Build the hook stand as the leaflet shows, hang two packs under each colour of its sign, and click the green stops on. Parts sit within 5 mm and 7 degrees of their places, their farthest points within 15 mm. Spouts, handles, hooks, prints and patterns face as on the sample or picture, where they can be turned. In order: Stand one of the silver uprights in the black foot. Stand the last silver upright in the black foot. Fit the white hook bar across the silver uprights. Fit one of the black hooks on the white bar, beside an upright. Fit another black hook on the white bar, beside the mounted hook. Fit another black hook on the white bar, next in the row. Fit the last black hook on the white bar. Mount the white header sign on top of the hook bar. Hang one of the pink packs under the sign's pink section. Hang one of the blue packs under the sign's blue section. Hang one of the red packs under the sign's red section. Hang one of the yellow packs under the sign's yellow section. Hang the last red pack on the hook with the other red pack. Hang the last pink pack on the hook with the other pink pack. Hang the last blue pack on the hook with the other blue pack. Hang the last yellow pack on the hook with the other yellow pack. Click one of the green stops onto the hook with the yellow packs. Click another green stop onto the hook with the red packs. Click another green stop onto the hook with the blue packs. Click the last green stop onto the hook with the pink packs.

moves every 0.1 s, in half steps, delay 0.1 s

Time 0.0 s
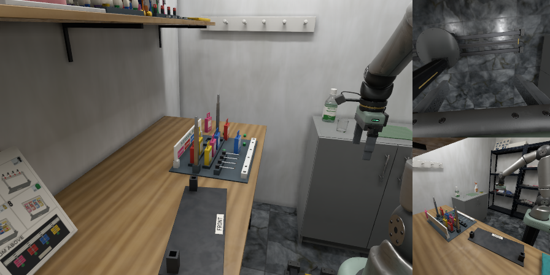C522 R622589442500600500526500597110e599486365

hold
B500498500
B500492500
B500485500
B500477500
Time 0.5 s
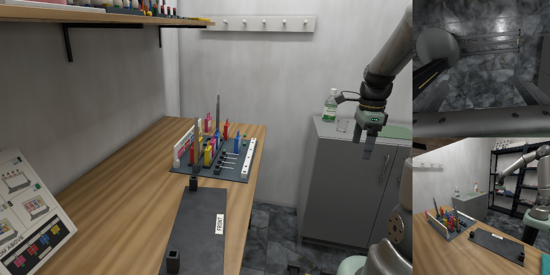C522 R622589443500600500526500597110e600486367

B500469500
B500462500
B500456500
B500451500
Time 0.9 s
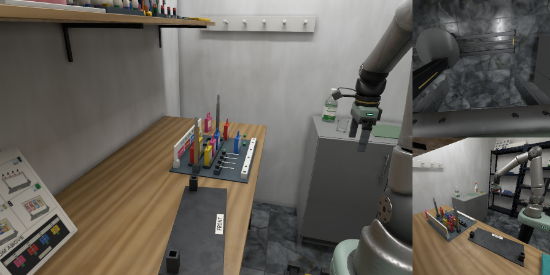C522 R626589457500600500526500597110e603486379

B500446500
B500441500
B500437500
B500433500
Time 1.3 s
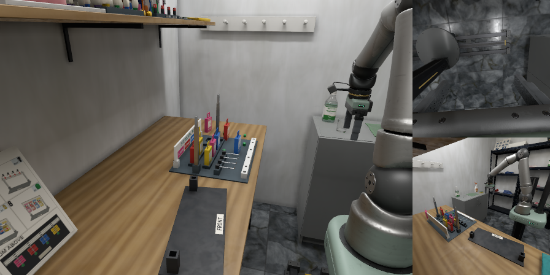C522 R632589481500600500526500597110e609486402

B499431500
B499430499
B500430499
B501430500
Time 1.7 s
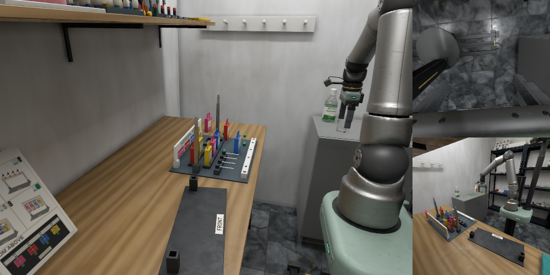C522 R641589511500600500526500596110e617486431

B500431500
B499432500
B500435500
B500439500
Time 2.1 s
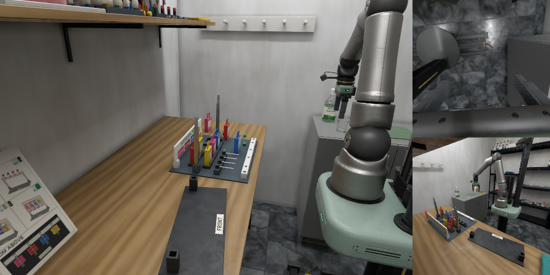C522 R648589537500600500526500596110e625486461

B500443500
B500448500
B500453500
B500459500
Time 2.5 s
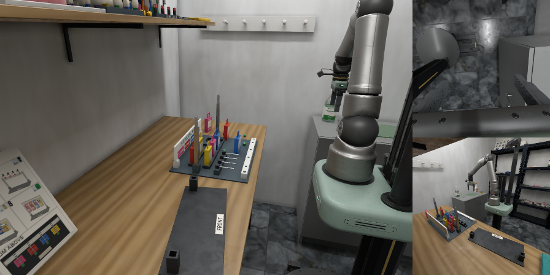C522 R655589564500600500526500596110e632486485

B500466500
B500473500
B500480500
B500488500
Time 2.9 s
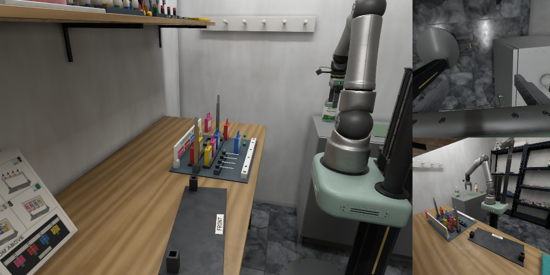C522 R659589577500600500526500596110e636486500

hold
hold
hold
hold
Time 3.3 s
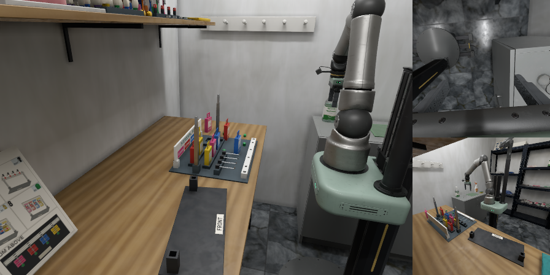C522 R659589579500600500526500596110e637486503

hold
R486500501500500502500
R468500506499500506500
R439500513499500511500
R414500517499500515500
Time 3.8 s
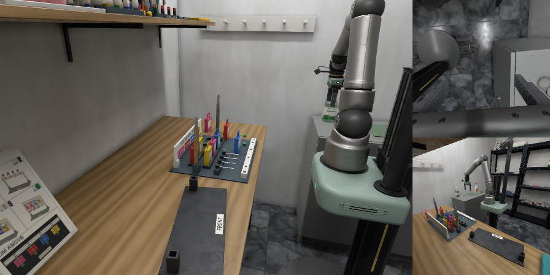C522 R656589580498600500526500596110e636486503

R397498517501500514500
R392494514500500510500
R390492513502500508500
R388492513
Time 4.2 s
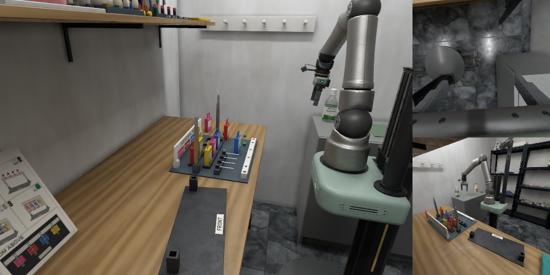C522 R635588583489599500526503596110e633487504

R390492513501500504500
R390492513501500504500
R392492512
R389492511502500501500
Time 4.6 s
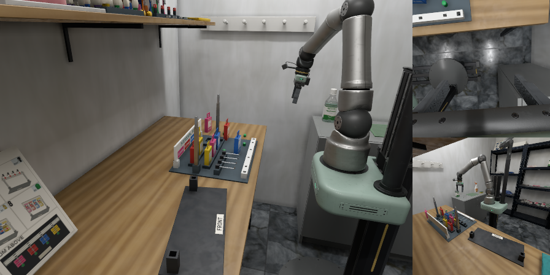C522 R611586586486599501526502596110e628487505

R390492513
R390492513500500502500
R390492513501500504500
R390492513
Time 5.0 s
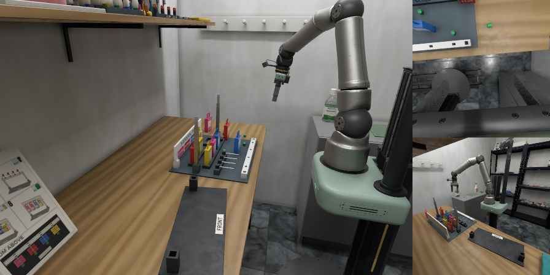C522 R589585588485599502526502596110e622489510

R390492513502500501500
R390494513502500501500e467520533
R392494512
R392494512
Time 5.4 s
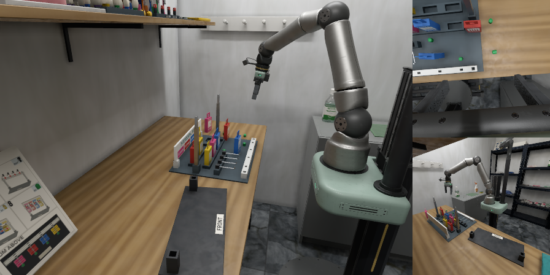C522 R565583591484599503526501596110e614493516

R389496511503500503500
R392496512
R398498513
R408504510501500504500
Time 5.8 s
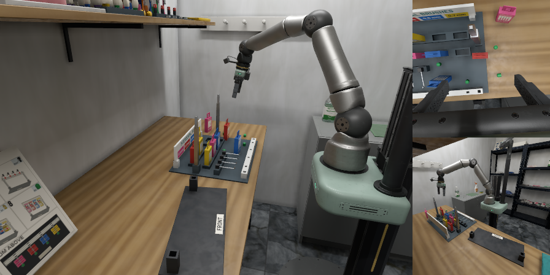C522 R541582593483598504526500596110e603500524

R434504508
R460502506
R482502502
hold
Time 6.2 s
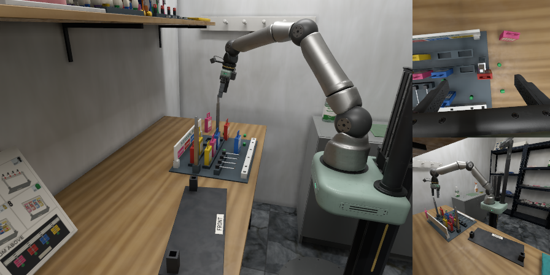C522 R523582595481598505526501596110e594506528

hold
R500500500
R498502500500500500460
R497510503502500500460
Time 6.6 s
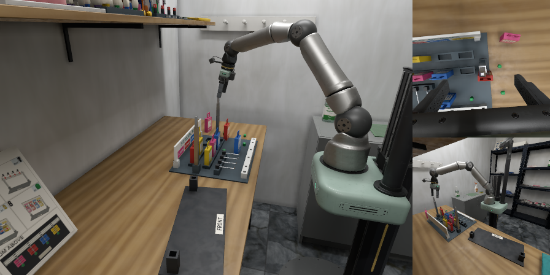C522 R522583595481598505526500596110e594507528

R493524506502500500460
R488542509500500500466
R482556511
R483562508
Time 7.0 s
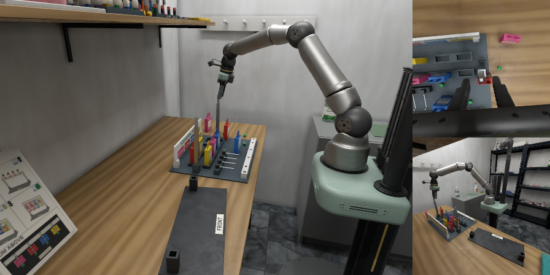C522 R520588596481598505526500596036e592509530

R486558503
R490546502
R494532501
R498516500
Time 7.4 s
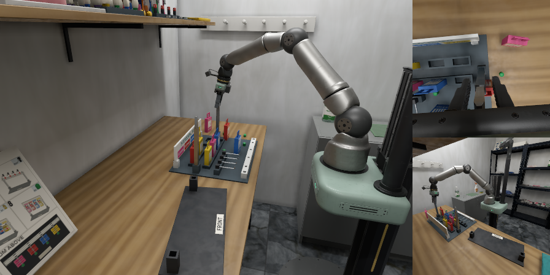C522 R517599597481598505526500596036e588514533

hold
hold
R500500500500500500464
R500500500
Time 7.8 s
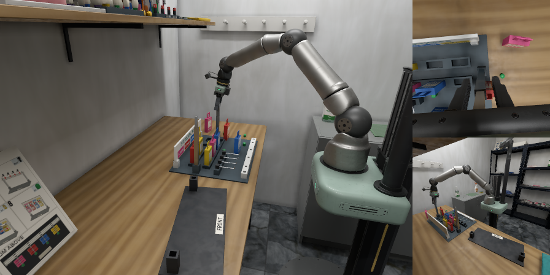C522 R517602598481598505526500596036e588515534

hold
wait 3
R500492500
R500480500
R500462498
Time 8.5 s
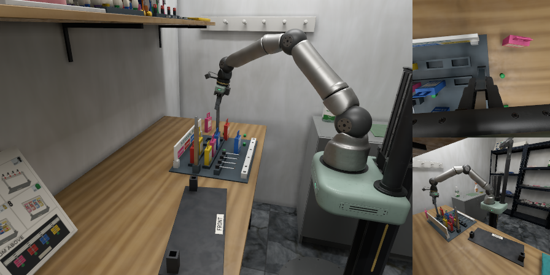C522 R517602598481598505526500596016e588515534

R499442496
R493434481
R484436459500498500500
R476446436
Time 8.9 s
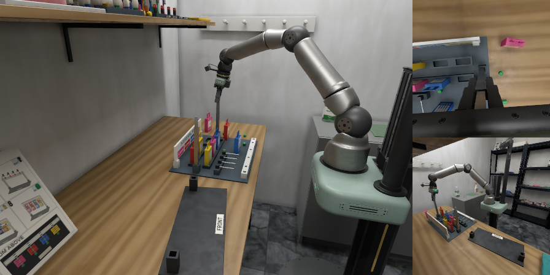C522 R516590596481598505526500596016e589511531

R471452416500496500500
R469458407
R468462403500496500500
R470466402500496500500
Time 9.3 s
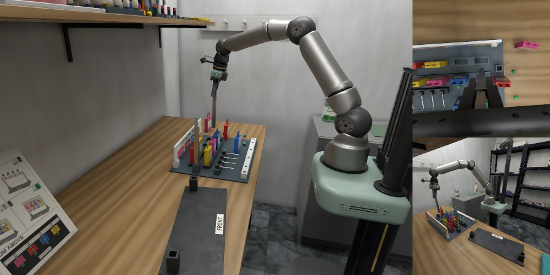C522 R510580579481598505524500597016e590503520

R473468399498496500500
R475472399498496500500
R479472398
R484474395500496498500
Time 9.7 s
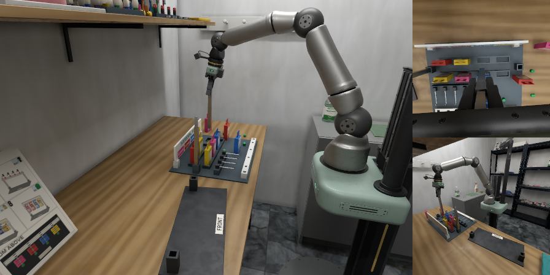C522 R504573557481598504521500598016e592497509

R490476393
R495480394500496500500
R501482395
R505490394498496500500
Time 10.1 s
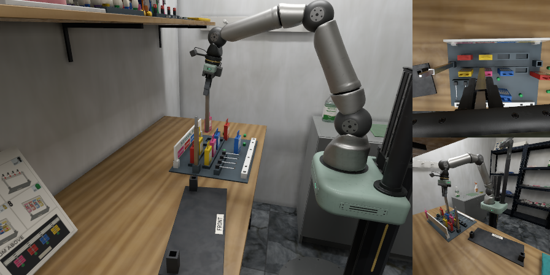C522 R502568533481598504519500598016e595492498

R504500392
R498508393500498500500
R490514393500498500500
R480520396500496500500
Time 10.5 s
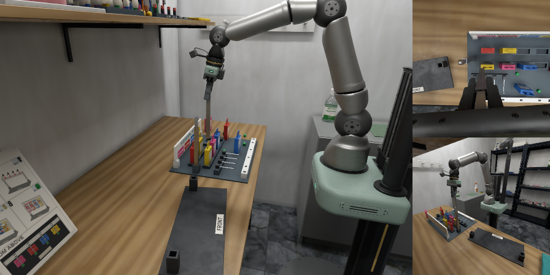C522 R503568510480598503517500599016e600489490

R473526399
R468530403500498500500
R464534404500496500500
R464540412500496500500
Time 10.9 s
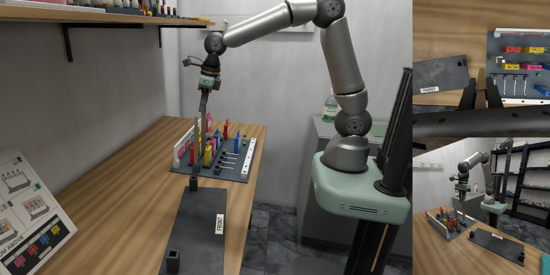C522 R497573487481598503515500599016e595490485

R467546426500496500500e455522493
R474542445500494502500
R484530469
R494518485500498500500
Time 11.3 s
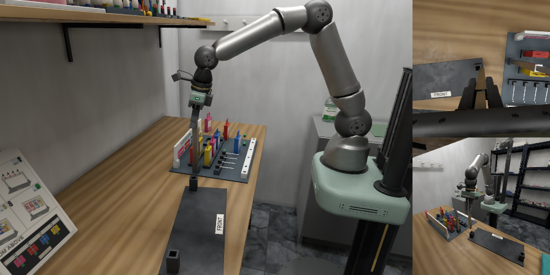C522 R490583471480598503511499599016e586494483

R497508497
hold
hold
hold
R501506498
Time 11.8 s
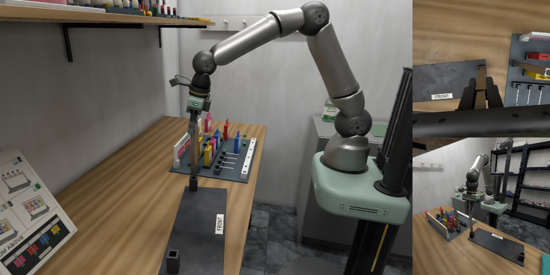C522 R489585469480598503510499599016e584495482

R503514497
R503518497
R502518500498498500500
R500522500
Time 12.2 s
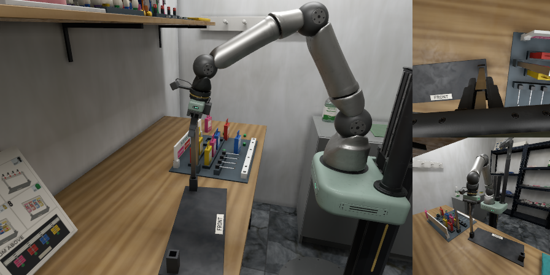C522 R490588468480598502510500599016e583496482

R500524500
R500518500
R500512500
hold
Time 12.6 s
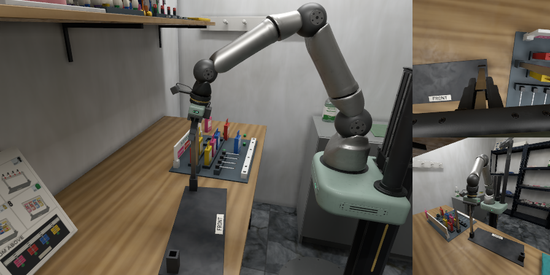C522 R490592468480598502509500600016e582496482

hold
R500522500
R500538500
R500544500
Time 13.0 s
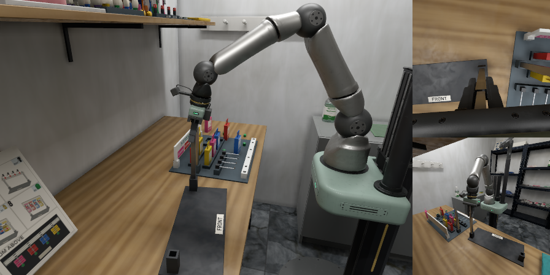C522 R490594468480598502509500600016e582497482

R500540500
R500534500
R500530500
R500526500
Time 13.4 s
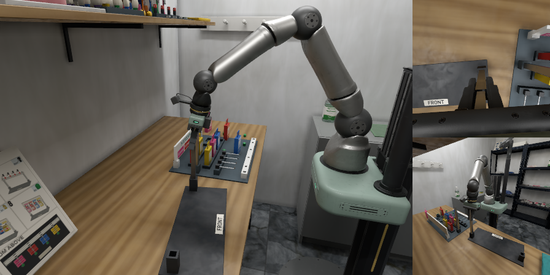C522 R490601468480598502509500600016e579498483

R502524500
hold
hold
R500514502
R500504502500500498540
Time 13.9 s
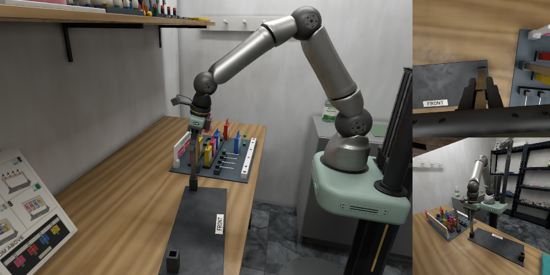C522 R490601468479598502509500600016e578499482

R500502500
R502502500
hold
R500498500
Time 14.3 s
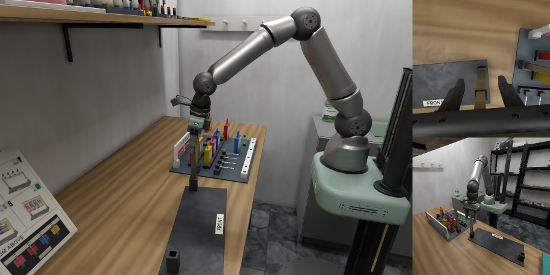C522 R490601468480598501509500600056e578499483

R502488500
R504476499
R508454500500502500500
R512434499
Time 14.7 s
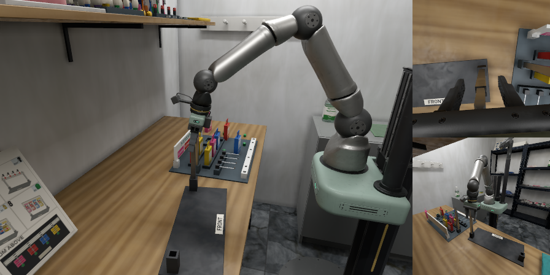C522 R490599468480598502509500600056e580498482

R516416498500502500500
R517412502500504500500
R517424520500506500500
R514438542500506500500
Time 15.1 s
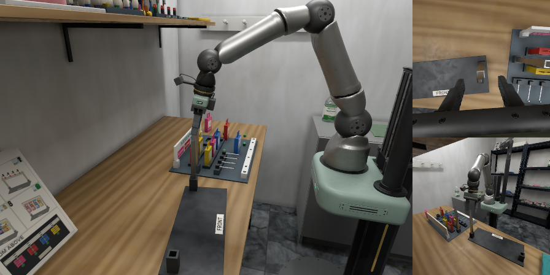C522 R493584468480598502511500599056e589493481

R512454567500506500500
R510472584500506500500
R506494593500508500500
R503518594500510500480
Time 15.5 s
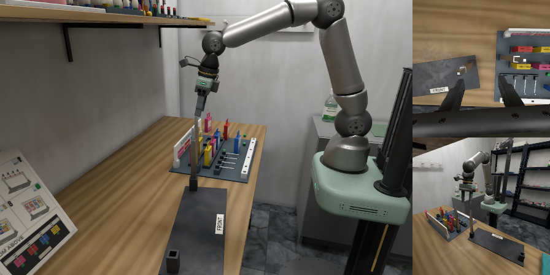C522 R496572479480598503516500599056e595490484

R499536581502512500500
R494544561502512500500
R495536538500508500500
R497526521500504500500
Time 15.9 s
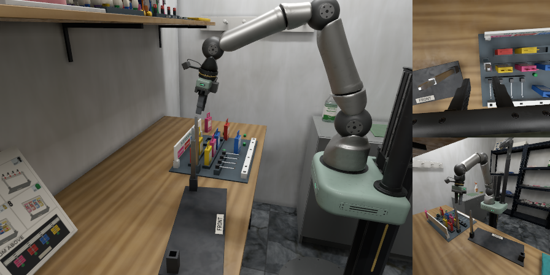C522 R496577499480598505525500597036e593491488

R498512507
R498504500500502500500
hold
hold
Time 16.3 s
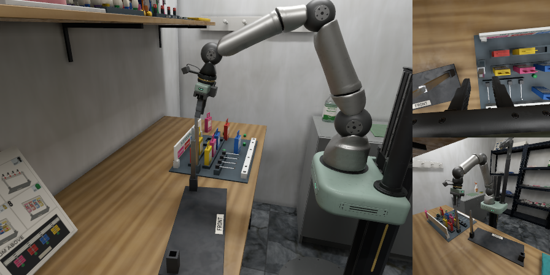C522 R495581502481598505527500596036e591492490

R496512501
R494528501
R491546504
R489558505
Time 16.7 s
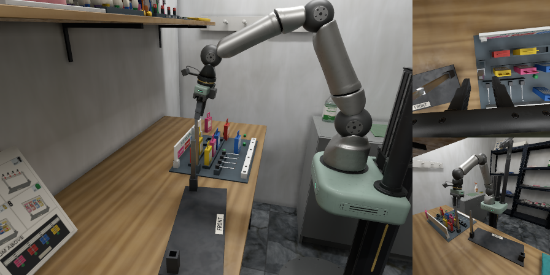C522 R495584502481598505527500596036e590493490

R486566503
R488564503
R490550502
R494532501e484512510
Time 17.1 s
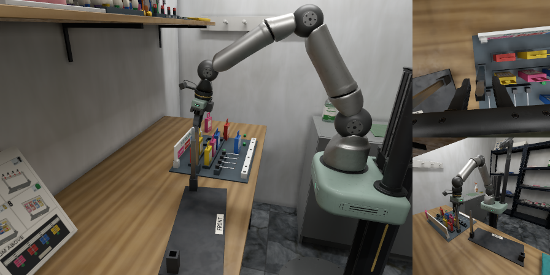C522 R492597503481598505527500596036e583497492

R496514501e492506508
Re497502503
R500500500
R500500500500500500464
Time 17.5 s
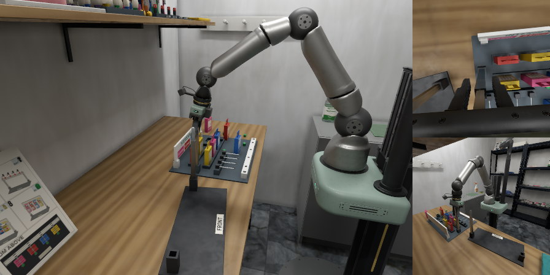C522 R491602503481598505527500596036e580499493

R500500500
hold
hold
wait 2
R500498500
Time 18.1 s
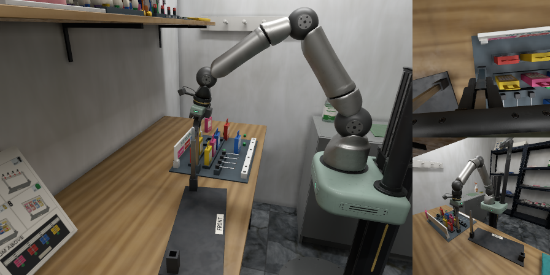C522 R491602503481598505527500596016e580499493

R500488500
R500472500
R500450498
R499436494
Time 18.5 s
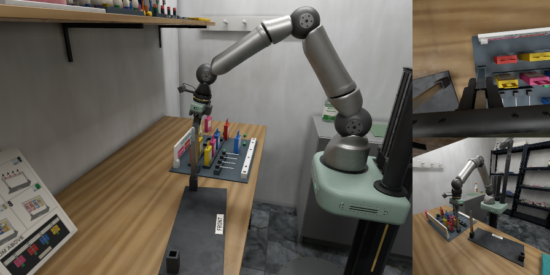C522 R491599503481598505527500596016e582498493

R492436477500496502500
R483442455500492502500
R471450431500488502500
R461458415500488502500
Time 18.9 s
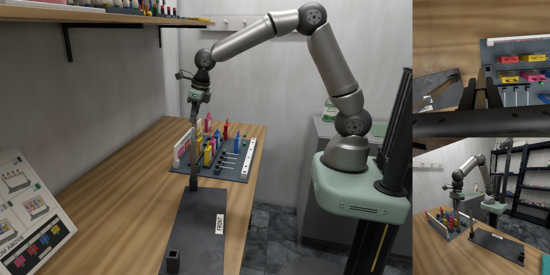C522 R490586498480598505524500597016e585495490

R458476405500490500500
R461490400500492500500
R470500396500494502500
R482504393500496502500
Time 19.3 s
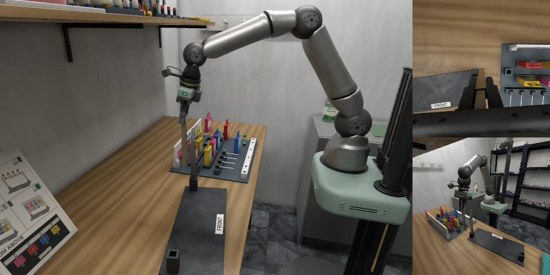C522 R480580475479598504516500599016e580498484

R490506391
R492504393500498500500
R498504391498498499500
R500502391498498500500
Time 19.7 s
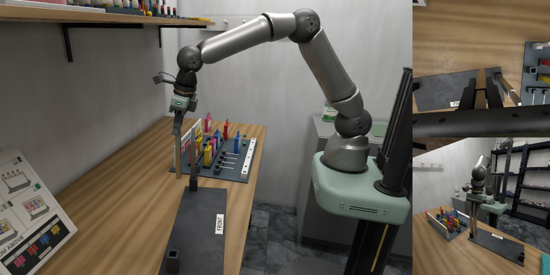C522 R478581451479598503514500599016e575501475

R500502391500498500500
R502502390
R502502392500498500500
R502502392e476528454
